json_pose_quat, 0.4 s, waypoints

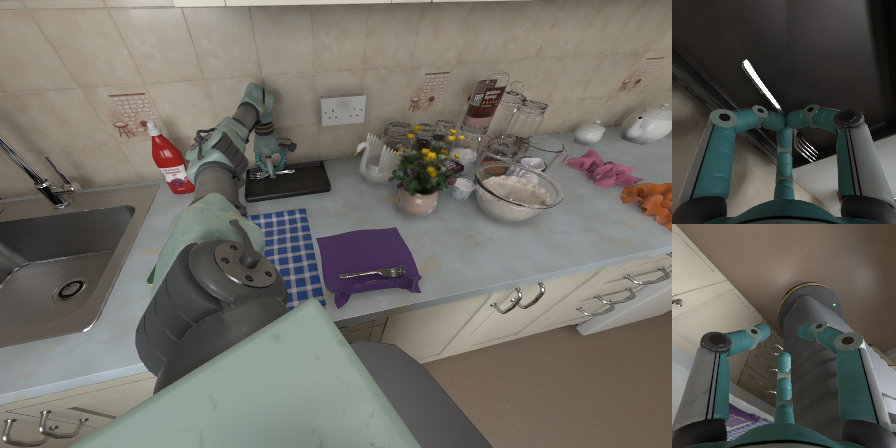R 356 -171 1020, 0 0 -100, -100 0 0, 37, tips 0 -26 147, 23 13 146, -24 14 147. L 311 788 932, 1 1 -100, -43 -90 -1, 3, tips 0 12 132, 7 -4 131, -7 -3 131. Base. Head 55 45. Camera 71 69 1413, 40 58 -71, 82 -57 0
{"right": {"position": [0.356, -0.171, 1.020], "rotation": [0.000, -0.707, 0.707, -0.001], "gripper": 0.037, "thumb": [0.000, -0.026, 0.147], "index": [0.023, 0.013, 0.146], "middle": [-0.024, 0.014, 0.147]}, "left": {"position": [0.311, 0.788, 0.932], "rotation": [0.005, -0.976, 0.218, -0.002], "gripper": 0.003, "thumb": [0.000, 0.012, 0.132], "index": [0.007, -0.004, 0.131], "middle": [-0.007, -0.003, 0.131]}, "base": [0.000, 0.000, 0.000], "head": [0.960, 0.784]}

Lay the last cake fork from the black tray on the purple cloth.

{"right": {"position": [0.356, -0.170, 1.020], "thumb": [0.000, -0.026, 0.146], "index": [0.024, 0.014, 0.147], "middle": [-0.023, 0.014, 0.147]}, "left": {"position": [0.311, 0.789, 0.943], "gripper": 0.000, "thumb": [0.000, 0.008, 0.130], "index": [0.003, -0.002, 0.129], "middle": [-0.003, -0.002, 0.128]}, "head": [0.957, 0.784]}
